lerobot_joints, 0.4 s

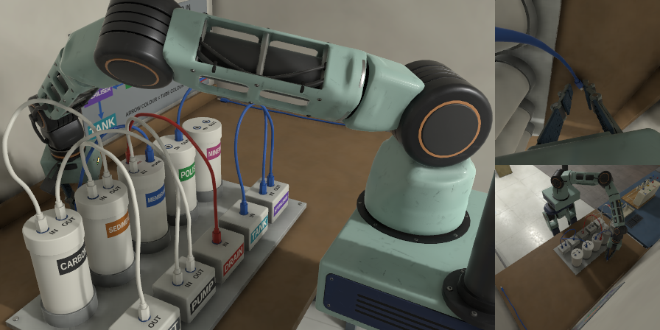R joints -33 73 -46 73 -138 -46 42, 664 16 34, 13 -23 -97, 83 55 -2, 26. Torso joints 431. Base. Camera -51 606 626, 43 -77 -48, -87 -50 1
{"j1.pos": -33.1, "j2.pos": 72.5, "j3.pos": -46.2, "j4.pos": 73.4, "j5.pos": -137.7, "j6.pos": -45.6, "j7.pos": 41.9, "grip.pos": 19, "t1.pos": 431.4, "forward.pos": 0.0, "left.pos": 0.0, "turn_left.pos": 0.0}

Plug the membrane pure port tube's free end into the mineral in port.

{"j1.pos": -31.0, "j2.pos": 71.6, "j3.pos": -43.3, "j4.pos": 73.4, "j5.pos": -137.6, "j6.pos": -44.3, "j7.pos": 34.6, "grip.pos": 16, "t1.pos": 431.4, "forward.pos": 0.0, "left.pos": 0.0, "turn_left.pos": 0.0}
